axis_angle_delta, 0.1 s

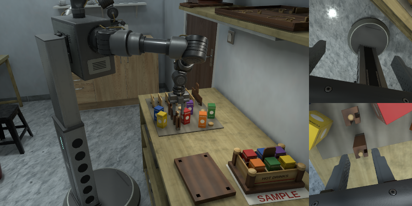R 397 -373 124, 0 0 -100, 89 -46 0, 37. L 338 189 421, 0 0 -100, 0 -100 0, 110. Base. Camera -393 -1201 770, 53 71 -46, 79 -61 -2

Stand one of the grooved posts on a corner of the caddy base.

right position: 0.0 -0.1 -0.7; rotation: -0.10 -0.43 0.90 0.1
left position: 0.0 0.0 0.0
base: 0.0 0.0 0.0
